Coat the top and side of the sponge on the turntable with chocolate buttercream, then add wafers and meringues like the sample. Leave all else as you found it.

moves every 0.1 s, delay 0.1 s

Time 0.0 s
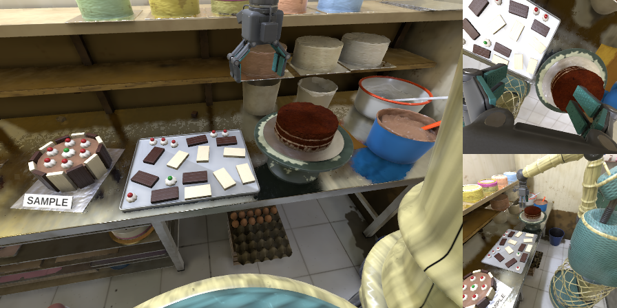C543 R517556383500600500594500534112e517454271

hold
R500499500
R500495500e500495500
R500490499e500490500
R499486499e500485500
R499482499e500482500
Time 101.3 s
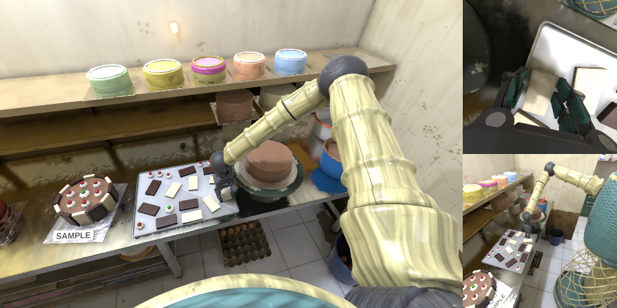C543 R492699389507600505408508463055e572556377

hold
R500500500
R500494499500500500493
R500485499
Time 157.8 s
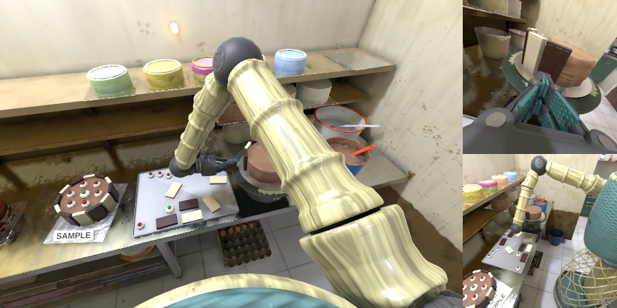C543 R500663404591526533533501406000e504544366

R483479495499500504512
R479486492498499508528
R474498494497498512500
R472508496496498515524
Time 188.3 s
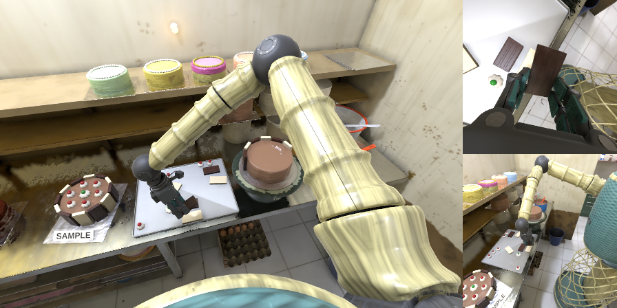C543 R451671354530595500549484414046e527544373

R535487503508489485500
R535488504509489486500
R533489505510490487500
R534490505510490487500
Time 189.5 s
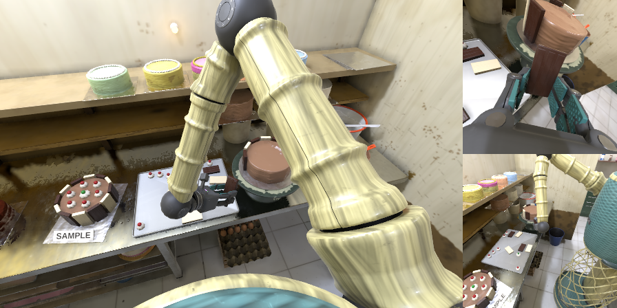C543 R496660362560554559574489434046e507522359

R533497509516492492500
R533498510516492492500
R532499510516493492500e476523499
R531499509516493493500
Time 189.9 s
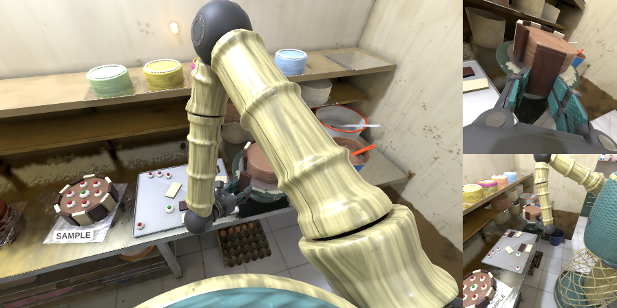C543 R510659367557531576581495441046e496526356

R526500508514494495500
R520500506511496496500
R513500503507498498500
R507500502504499499500
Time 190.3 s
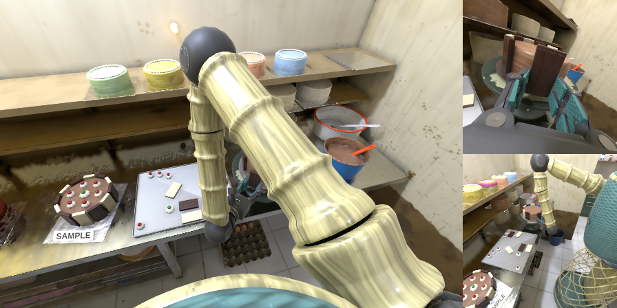C543 R521660370553512584584500446046e489537356

hold
R501501500
hold
hold
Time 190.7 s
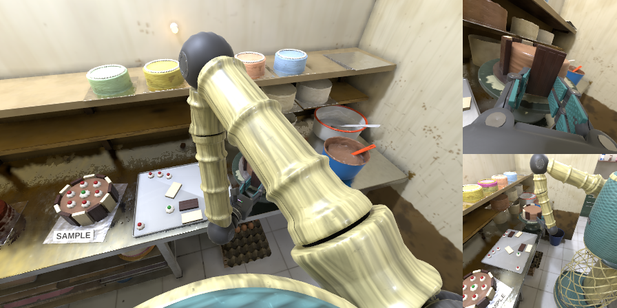C543 R522660371553510584585501447046e488539357

hold
R503501506501500499500
R506503512
R508505515501500499500
R509505515
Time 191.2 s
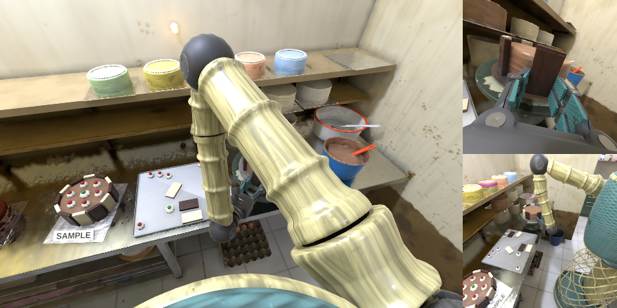C543 R523661373553509584585501447046e488540357

R507505511
R503505507500500500500
hold
R502504503500500500510
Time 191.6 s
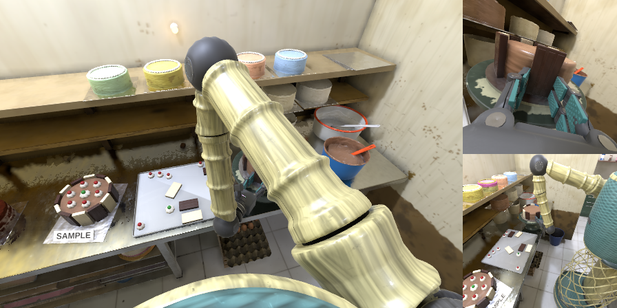C543 R526662379553508584585501447046e490542359

R502504502499500500508
hold
hold
R501504501
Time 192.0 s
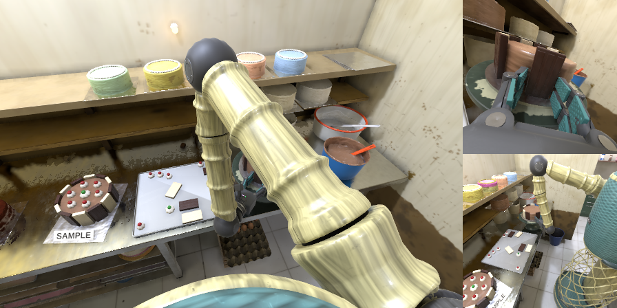C543 R526662379553507585585501447055e490542359

hold
R500504500
R498503495
R494501488
R486499479497502501500
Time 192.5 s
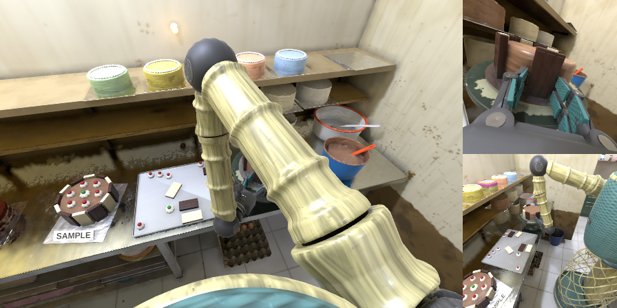C543 R526662378553507584585501447054e489542359

R480496476495503502500
R479494485493506504500
R480495496491508506500
R480496503489510507500
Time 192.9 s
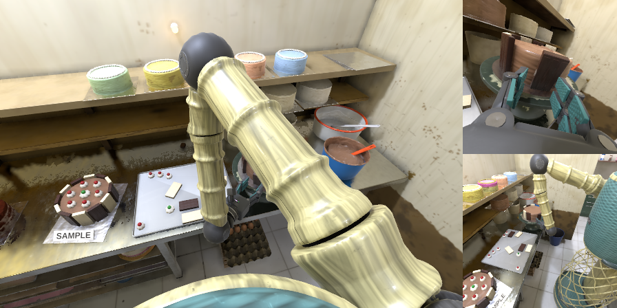C543 R519661370557513581582500443055e489538357

R478497505488511508500
R478498506488511510500
R479500508488511511500
R481501510489511511500
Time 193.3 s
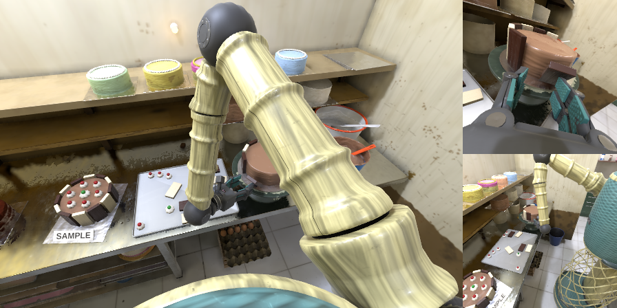C543 R509659372566533568572498431054e500527358

R481503510490511511500
R482505511490511512500
R483506512491511512500e538502513
R485508513492510513500e536506513
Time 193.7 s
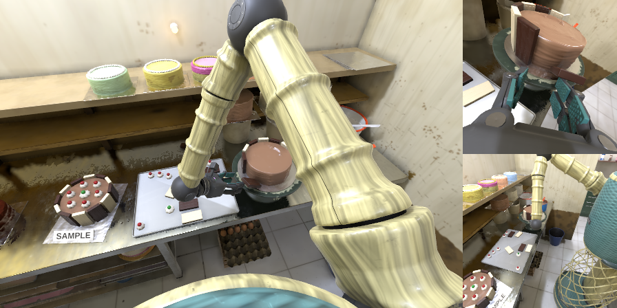C543 R501661376568554549560497420055e515523362

R486509515492510513500
R485510516492510514500
R485512516493510514500
R488513517494510514500
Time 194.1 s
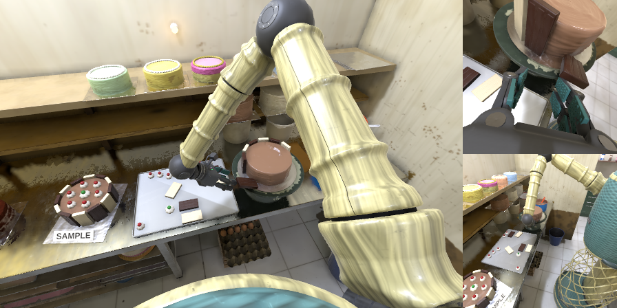C543 R494664383562572531547497412055e529527368

R488514519495510515500
R489516519495510516500
R489517519496510516500
R490517521497510515500
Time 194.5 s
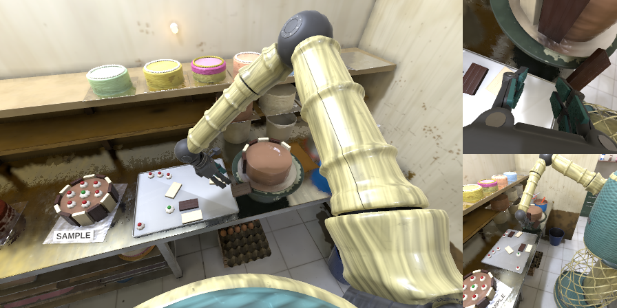C543 R488670391549586515534498406054e542534372

R490518522497509515500
R491519522498509516500
R492520523499510517500
R493522524499509516500
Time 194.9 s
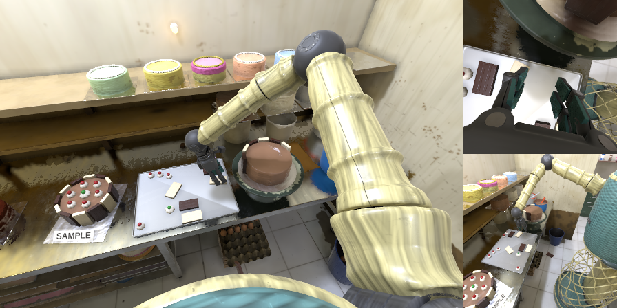C543 R484678400530595505520499402054e554543376

R493522524500509516500
R494519520501508514500
R496515516501506511500
R497509510501503507500
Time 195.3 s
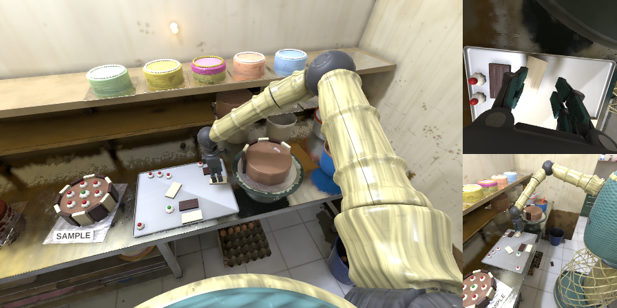C543 R481687410508600501506501400055e564554377

R499505504501501504500
R499502502
hold
hold
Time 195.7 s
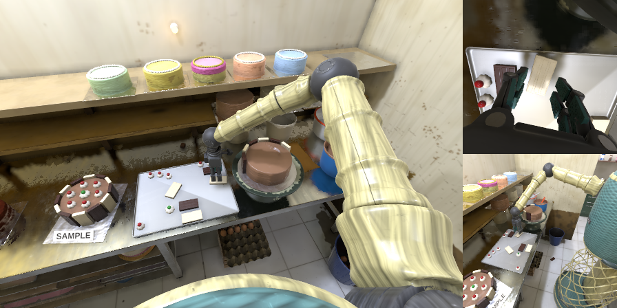C543 R480689414501600502503502400055e567558378

hold
R502489490500500500510
R505480479500500500520
R510479466501498501500
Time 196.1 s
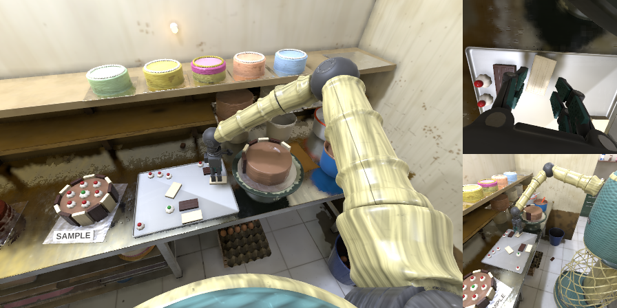C543 R481688412501600502504502400059e568556377

R515486455500495502507
R518495450500493503500
R521502450500492504507
R522506450500491504500
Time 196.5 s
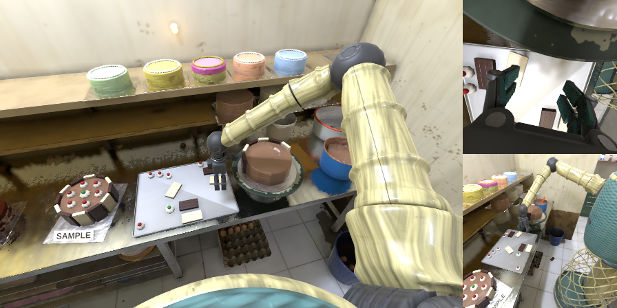C543 R487682395498600503510504401081e578548374

R523506451499491504506
R525508451498491504500
R527508452498490504506e534508490
R528509454497490504500e535510489
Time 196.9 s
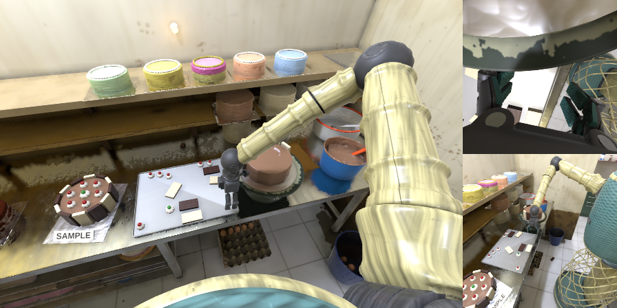C543 R497685373491600503523505403093e591547370

R530511455497490504506e535510488
R532512456496489504500e536511486
R533512458495489503505e536511485
R535513460495489503500
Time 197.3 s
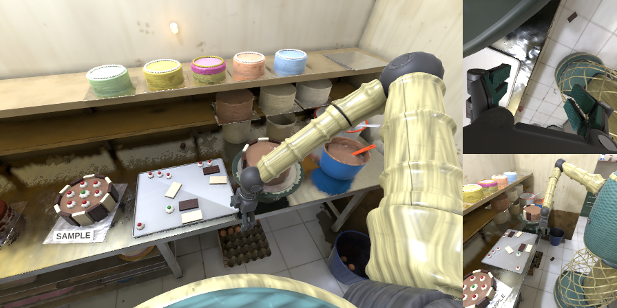C543 R511689354485599497539503408104e607551365

R536514463495489503503
R533514469494491502500
R527511476495492501500
R517507486497495500500
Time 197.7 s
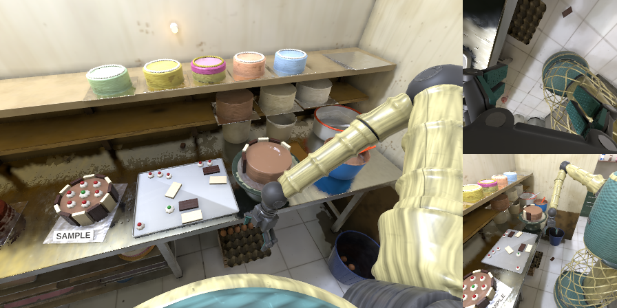C543 R526695338482597487553499415112e621555358

R508504493498498499500
R503501498499499499500
R500500500
hold
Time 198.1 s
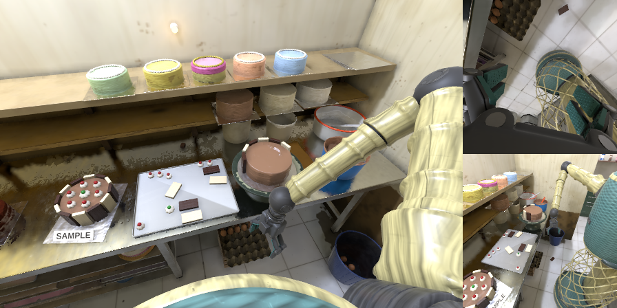C543 R531698334482597484557496418112e624555356

hold
hold
Re503504498
R500503500
R500508500e500508500
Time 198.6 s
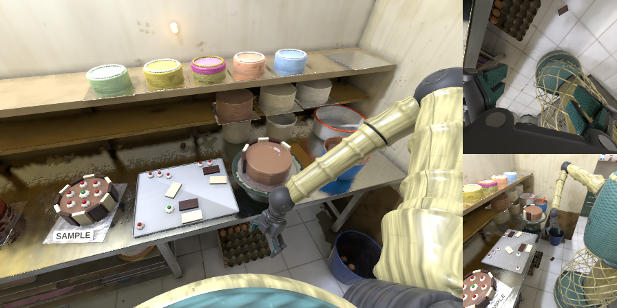C543 R531698334483597483557496418112e624556356

R499512500e499512500
R499516499e501516499
R500518500e501519499
R500522500e500522501
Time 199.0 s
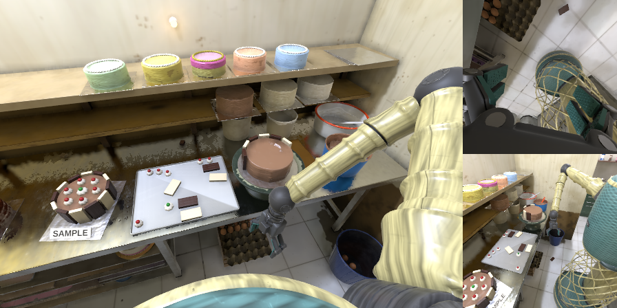C543 R531698334483597483557496418112e624556356

R499524500e498523503
R499522500e498520502
R500521500e499520500
R500521499e501522499
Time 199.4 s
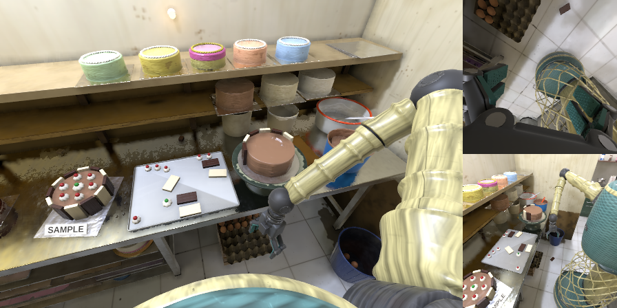C543 R531700334483597483557496418112e623556357

R500521499e501522499
R500521500e501522499
R499522500e500522500
R499523500e499523501
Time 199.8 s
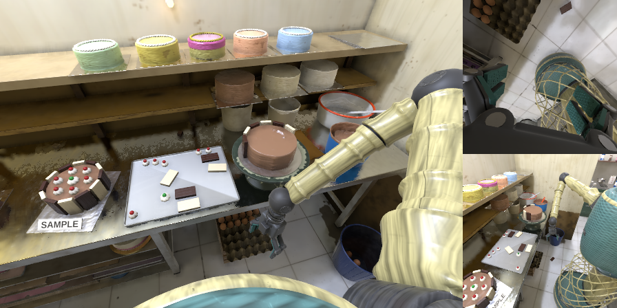C543 R531699334483597483557496418112e624555357

R500521500e500521500
R500519500e501520499
R500520499e501521500
R500519499e500519500
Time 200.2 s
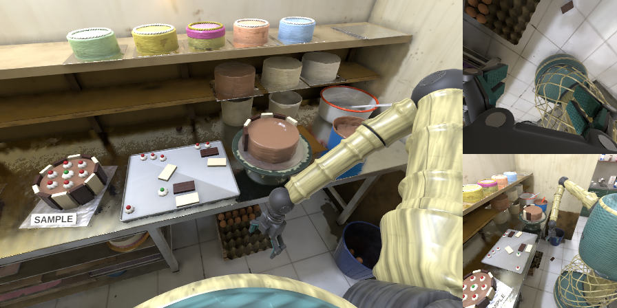C543 R531699334483597483557496418112e623556357

R500520500e499519500
R499521500e500521500
R499522500e500523500
R500521500e501522500
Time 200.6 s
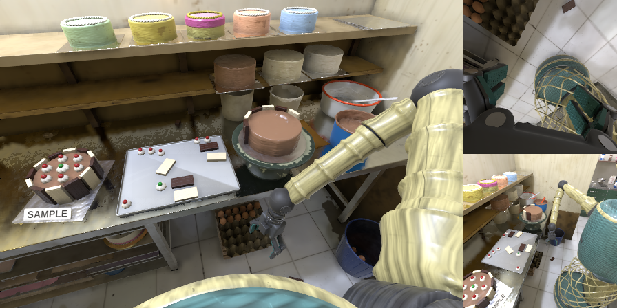C543 R531699334483597483557496418112e623556357

R500518500e501518500
R500517500e500517500
R500517500e500517500
R499515500e500515499
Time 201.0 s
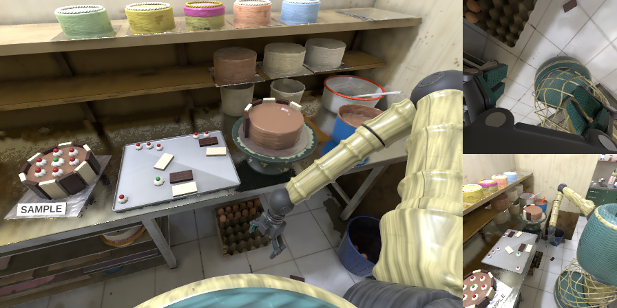C543 R531700334483597483557496418112e623556357

R499517499e500518499
R500522499e500522500
R500522500e500522500
R500521500e500521500
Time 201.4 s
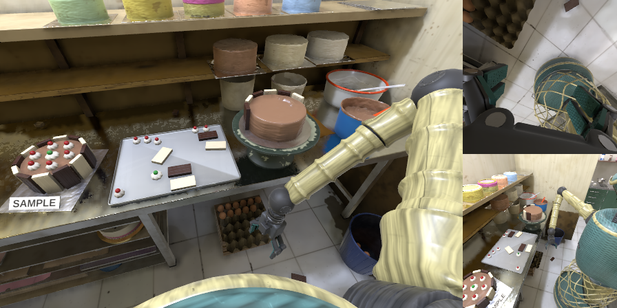C543 R531699334483597483557496418112e623556357

R500520500e500521500
R500519500e500519500
R499517500e501518499
R499515500e503518497
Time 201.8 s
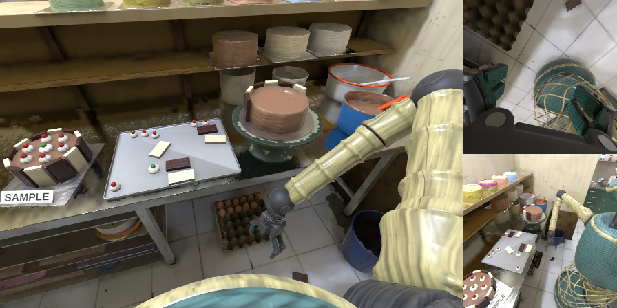C543 R531699334483597483557496418112e623556357

R500511500e503514497
R500508499e502509499
Re499503501
hold
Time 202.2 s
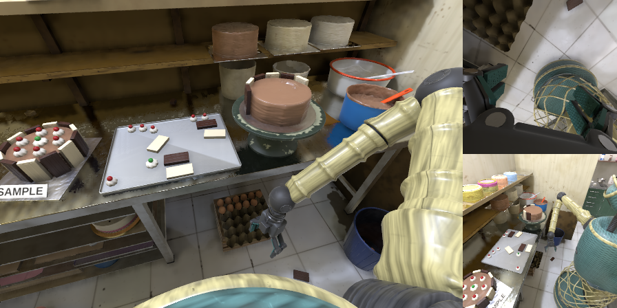C543 R531698334483597483557496418112e624556356

hold
hold
R508511497499500501497
R518523494499500502492
R527533492499501503500
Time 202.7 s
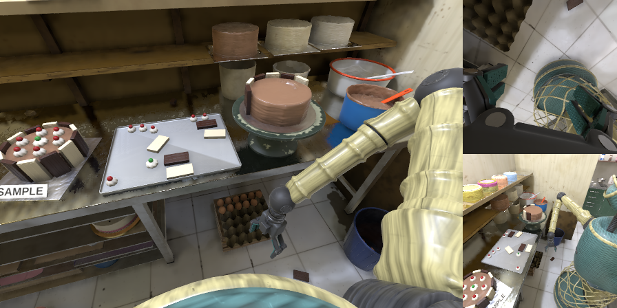C543 R533699333482597483557496418110e625557356

R531539491499501504495e524526486
R531542491499501504500e521531486
R531544492499502503494e518530488
R530545493500503502500
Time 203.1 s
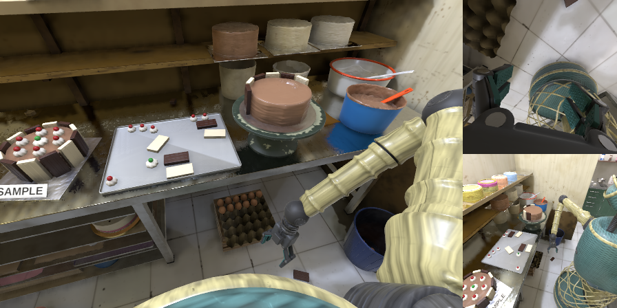C543 R545716330477595481556498418099e634568351

R529546494501503502495
R527547495501504502500
R525548497501505501495
R522549500502506500500e506536492
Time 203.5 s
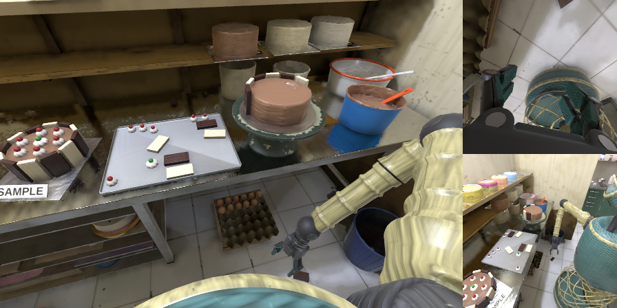C543 R558737328473595482553499415089e638582348

R518549503503508499495e502539493
R512546505504509498500e501538493
R508543507504509498495e501538491
R509544510505510496500e499540490
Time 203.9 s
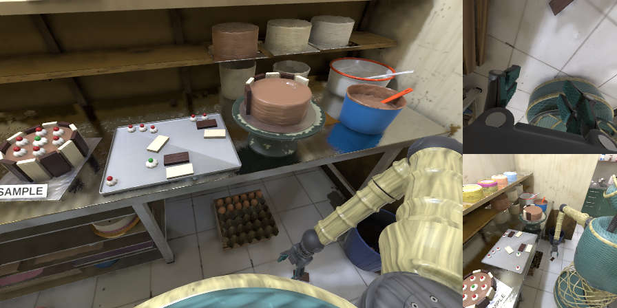C543 R566758329472595488543501410079e638598346

R512548512505513494496e495540492
R516547513504515493500e496539490
R522545514504517492496e499537486
R529541513503517492500e500531486
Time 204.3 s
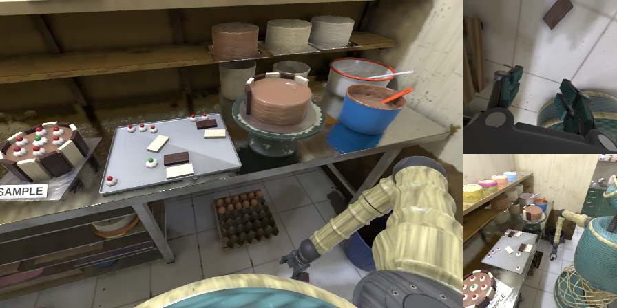C543 R571779334478598498526503404070e635615343

R534536512502517491500e499524489
R538530512500518491500e497519493
R542526511499518491496
R540525510499515492500
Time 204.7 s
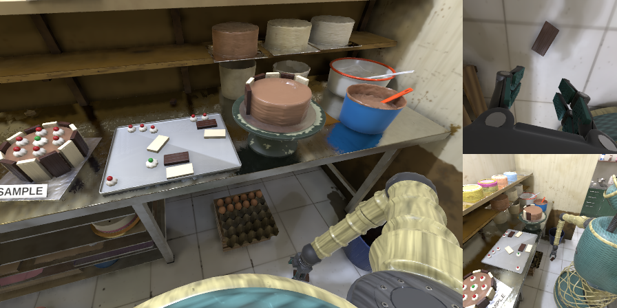C543 R586796339491600503500503400066e634626339

R535527508498513493500
R526533507498510494500
R515538503499506496500
R506536501
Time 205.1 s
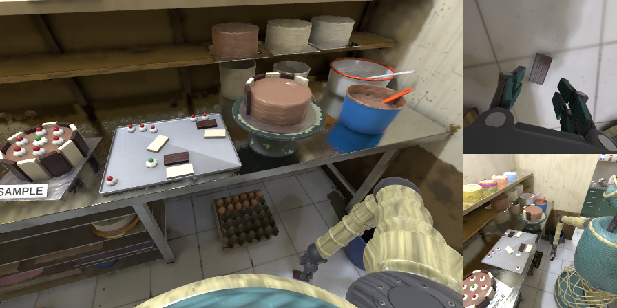C543 R601809343501600500480501402062e627634341

R502529501
R500517501
R500506500
R500500500
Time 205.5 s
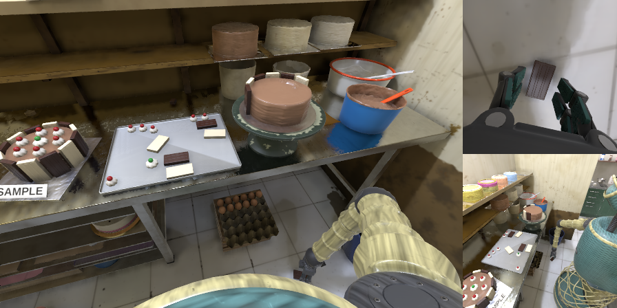C543 R603822343502600500478500402062e618645340

hold
hold
R500501500500500500496
R498507499
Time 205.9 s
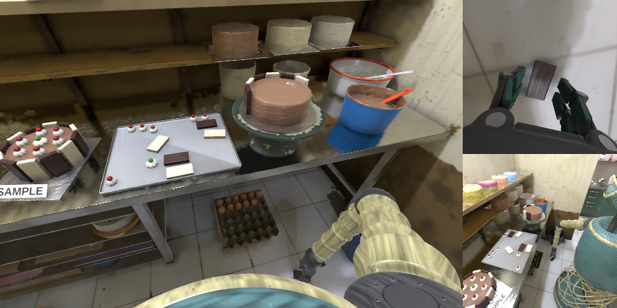C543 R603822343503600500478501402062e618645340

R497514499
R497517499
R498515500
R500512499
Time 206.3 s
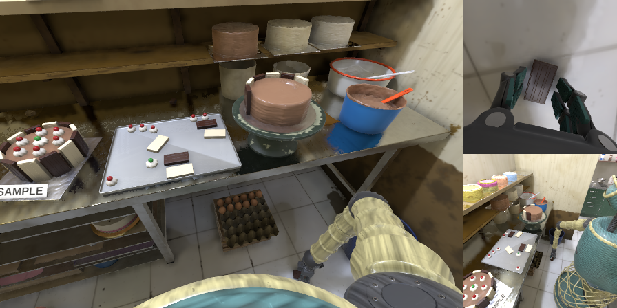C543 R602827343502600500478501402058e614650339

R500509500
R500505501
hold
hold
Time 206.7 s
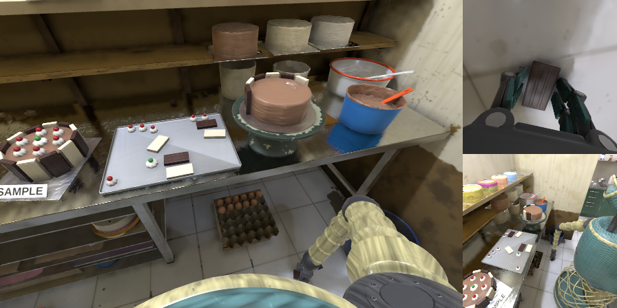C543 R602831342502600500478501402058e610654338

R500499500
R500499500500499500483
hold
hold
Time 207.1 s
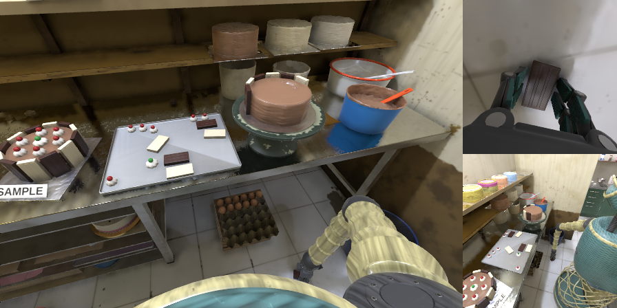C543 R602831343503600500479501402054e610654338

hold
R500499500
R500492500500500500493
R499483500500500500504
R498469499
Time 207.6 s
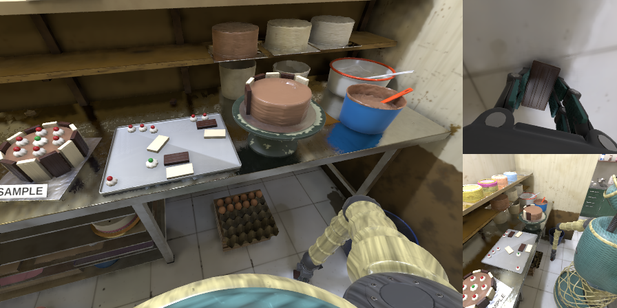C543 R602830342503600500479501402046e611653338

R496457498499499500500e530462507
R492450496498496501500e527456510
R487449492497494502500
R484449491496493502500
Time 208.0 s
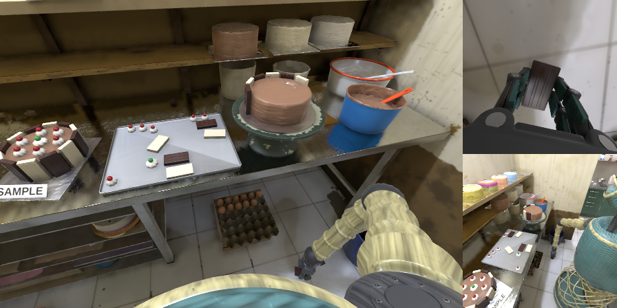C543 R600813342502600500482500402046e623638341

R482450491496493502500
R481450491496493502500
R482451492496493503500
R480450494497494503500e510460507
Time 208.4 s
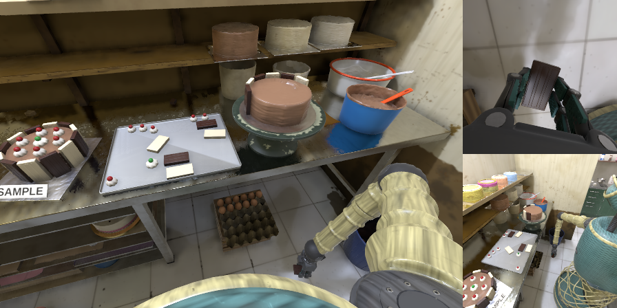C543 R592791338500600496493496400046e630619346

R479451495497495503500e510463504
R478451496498495504500
R477451498498496504500
R476451500499497505500
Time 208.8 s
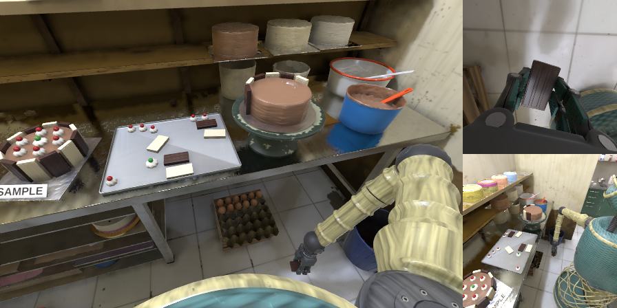C543 R583769336495600493502493400046e635602347

R475452501499497506500
R475453501500497506500
R473453502500497505500e509470494
R473453501500497504500
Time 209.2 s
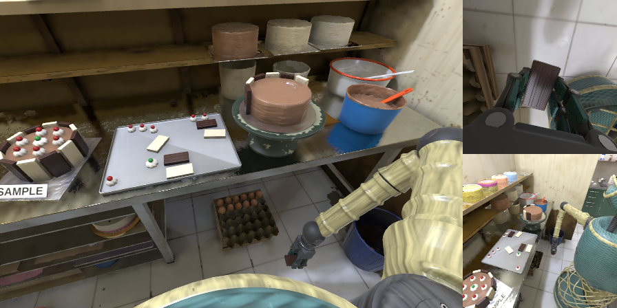C543 R573748336487599492507493400046e640587345

R473453500500497504500
R472452500500497504500
R473453499499497503500e500472498
R473454498499496503500
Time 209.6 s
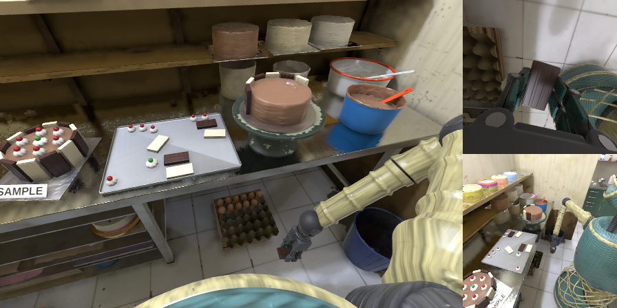C543 R561726336481598492512495401046e644574342

R472454498500496503500
R473454498500496502500
R474455498500496502500e494471501
R477462498499496502500e494476501
